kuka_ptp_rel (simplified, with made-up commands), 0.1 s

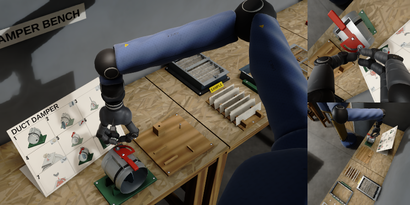R joints 106 52 -119 102 -73 5 106, 749 -401 1106, 0 -1 -100, 84 54 -1, 3, tips 0 -14 159, 15 13 160, -15 9 159. Torso joints 908. Base. Camera 135 191 2086, 44 -58 -68, -79 -61 0

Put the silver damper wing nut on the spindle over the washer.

PTP_REL {A1 -0.29, A2 -0.07, A3 0.02, A4 -0.07, A5 0.18, A6 -0.19, A7 0.03}
GRIP(0.0)
